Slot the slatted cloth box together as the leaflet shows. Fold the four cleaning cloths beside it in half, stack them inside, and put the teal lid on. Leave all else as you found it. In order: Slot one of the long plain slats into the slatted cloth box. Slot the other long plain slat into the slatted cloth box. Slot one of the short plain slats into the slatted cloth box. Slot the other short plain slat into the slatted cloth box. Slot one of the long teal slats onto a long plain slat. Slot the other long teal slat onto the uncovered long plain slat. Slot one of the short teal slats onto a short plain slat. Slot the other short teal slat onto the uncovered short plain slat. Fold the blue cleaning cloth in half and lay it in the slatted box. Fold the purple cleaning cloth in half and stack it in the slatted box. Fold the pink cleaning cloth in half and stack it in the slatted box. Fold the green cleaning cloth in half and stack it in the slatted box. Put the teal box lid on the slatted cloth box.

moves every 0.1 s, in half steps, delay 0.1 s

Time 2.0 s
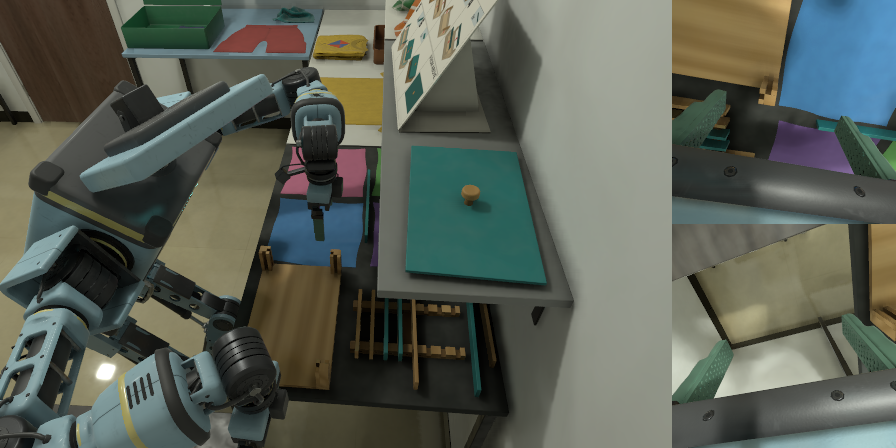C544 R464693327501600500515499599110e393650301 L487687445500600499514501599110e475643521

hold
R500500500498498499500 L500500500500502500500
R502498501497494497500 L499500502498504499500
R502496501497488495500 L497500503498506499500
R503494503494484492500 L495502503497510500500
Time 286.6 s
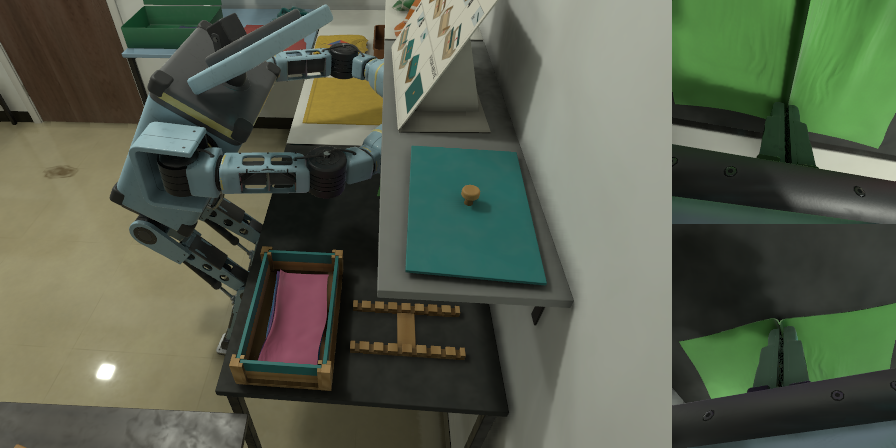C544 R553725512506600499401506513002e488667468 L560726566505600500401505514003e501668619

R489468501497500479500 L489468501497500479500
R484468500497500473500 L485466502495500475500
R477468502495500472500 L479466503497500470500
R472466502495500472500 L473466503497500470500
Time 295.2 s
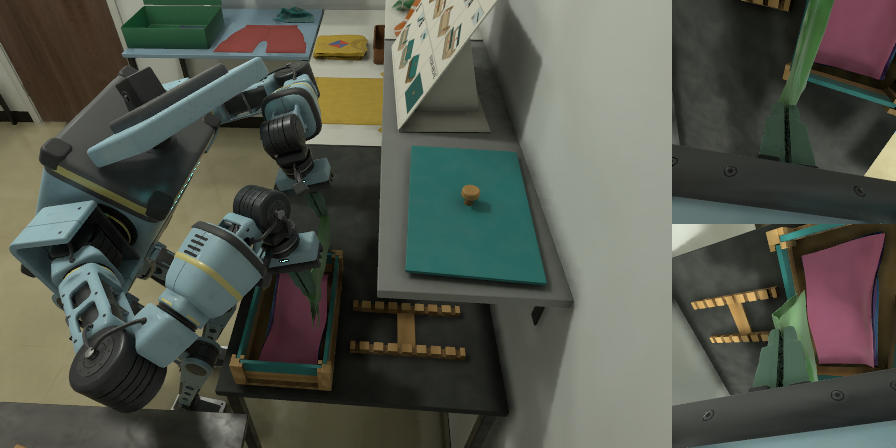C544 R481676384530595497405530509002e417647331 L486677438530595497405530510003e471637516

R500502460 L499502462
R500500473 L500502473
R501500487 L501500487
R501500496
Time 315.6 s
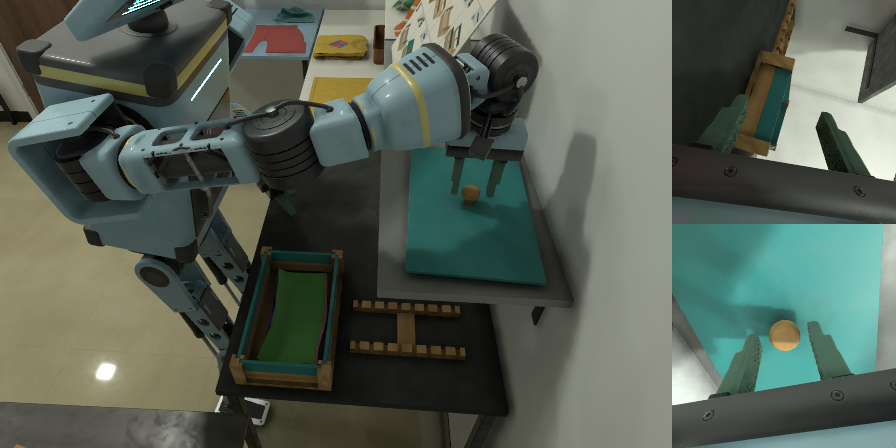C544 R552626396500600500401500516047e479589382 L465704481556517419509401486070e395664585

R498510499
R498512499500500500497
R501512498
R501510498
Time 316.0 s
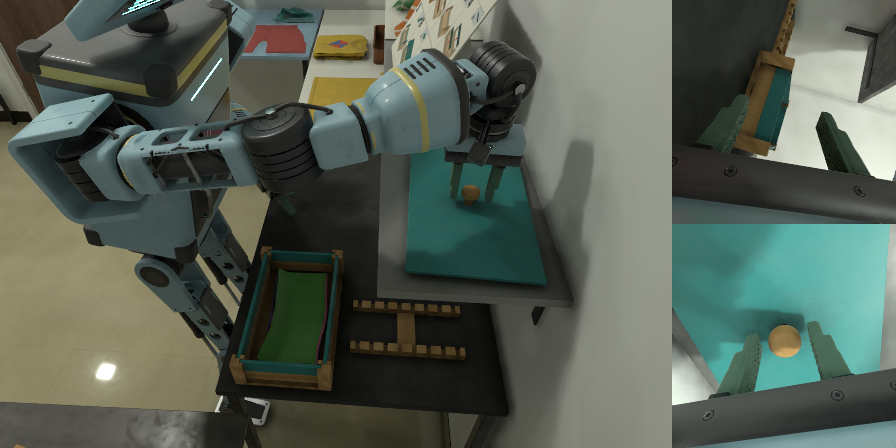C544 R552629396500600500401500516044e478589381 L465704481556517419509401486070e395664585

R500510500
R500508500
hold
hold
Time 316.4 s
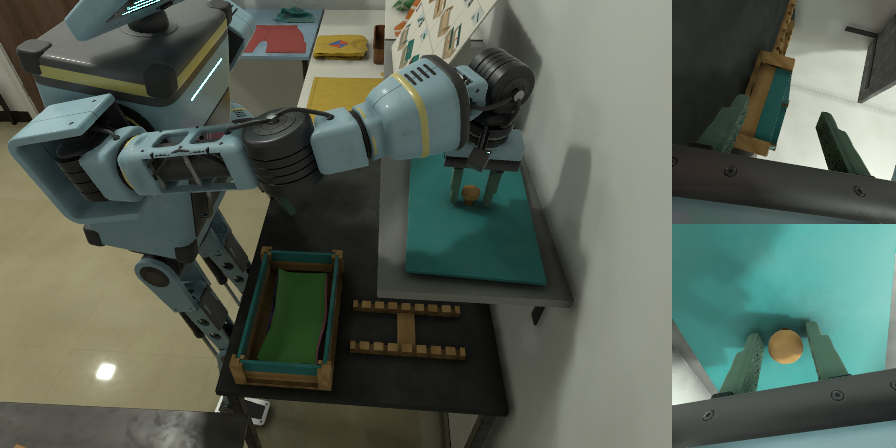C544 R552631396500600500401500516044e479591380 L465704481556517419509401486070e395664585

R500500500500500500460
R500500500500500500460
R500500500500500500463
hold
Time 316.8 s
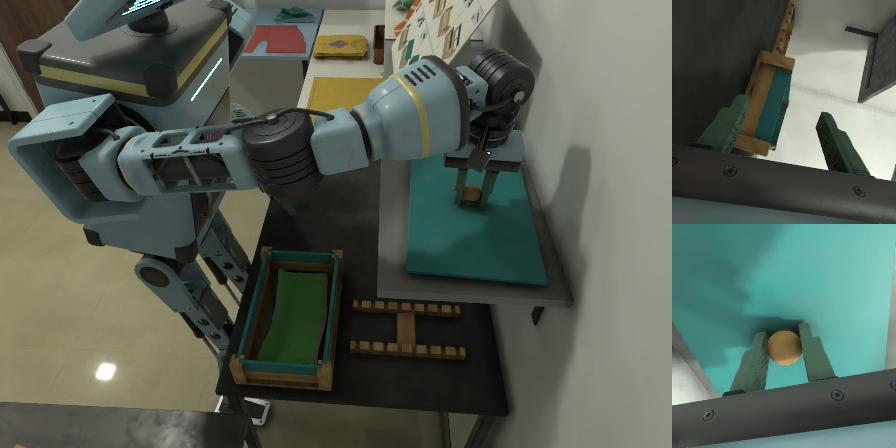C544 R552631396500600500401500516029e478591380 L465704481556517419509401486070e395664585

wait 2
R500498500
R498494499
R497490500
R497484500
R496482502
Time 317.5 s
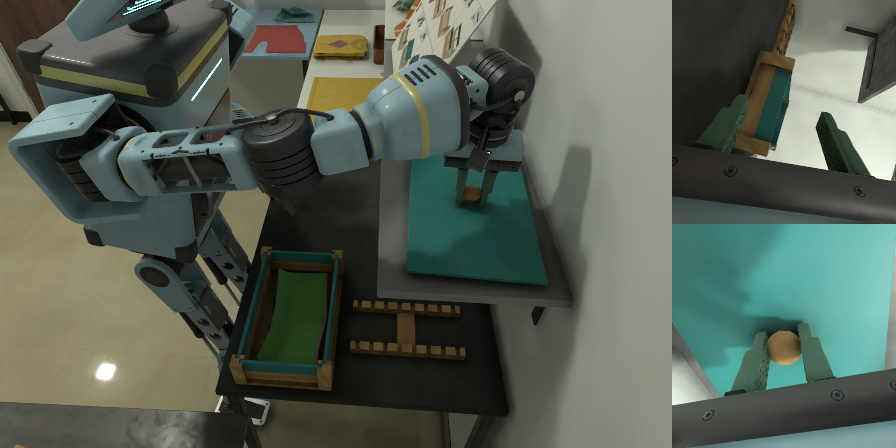C544 R552630395500600500401500516029e478590380 L465704480556517419509401486070e395664585

R493482502
R476482503
R456486504
R448488502
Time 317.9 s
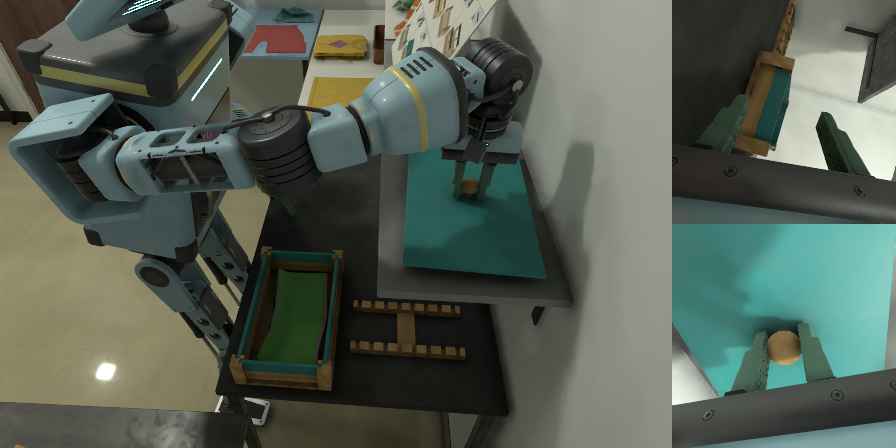C544 R550627396500600500401500516029e477589377 L465704481556517419509401486070e395664585

R445492502e474492445
R439492506e471490445
R435494507e469494447
R429500505499498502500e468500448
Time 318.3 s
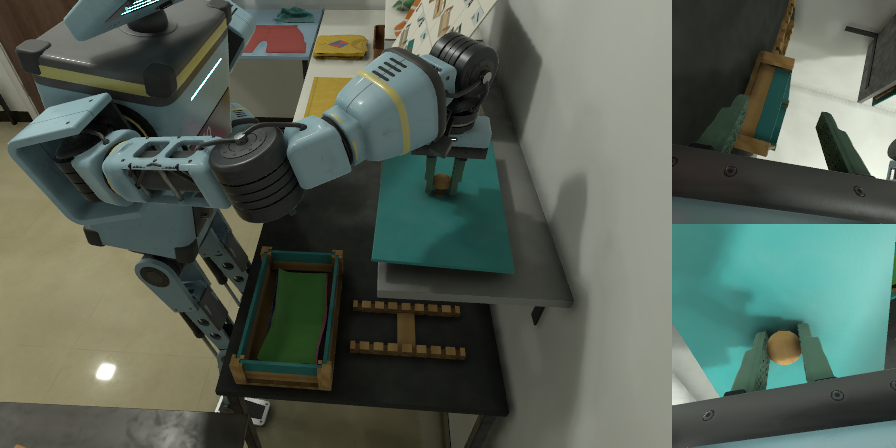C544 R537625397501600500401501516029e471587363 L465704480556517419509401486070e395664585

R425498507e467500450
R425498507e467500455
R424500508500498503500e467502458
R424496508e466498463
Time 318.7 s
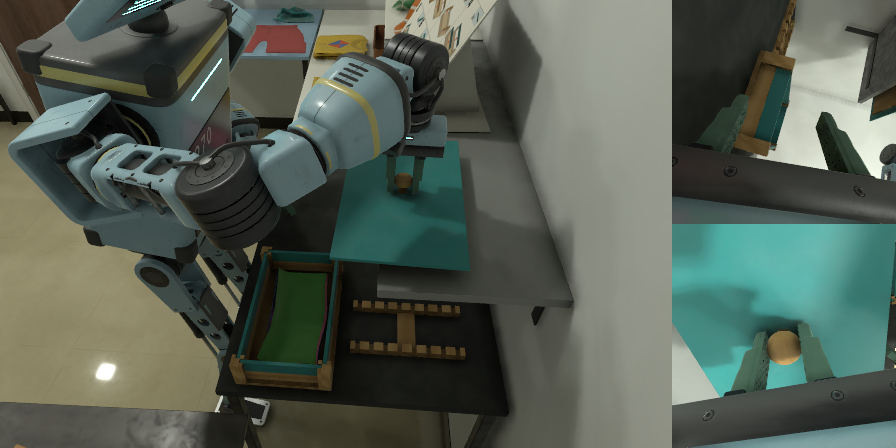C544 R521626399500600499401500516029e464587352 L465704481556517419510401486070e395664585

R425502507502498501500e468502464
R425498507500498500500e468500467
R425500507e470500471
R424500508500498503500e471496475
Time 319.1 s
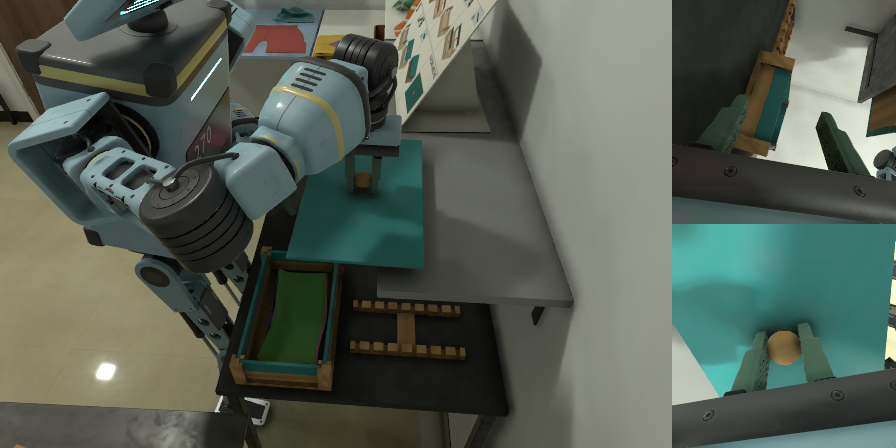C544 R505626400500600500401500514029e456587344 L465704481556517419509401486070e395664585

R425500507502496501500
R431512506
R437522506500498500500
R446540504
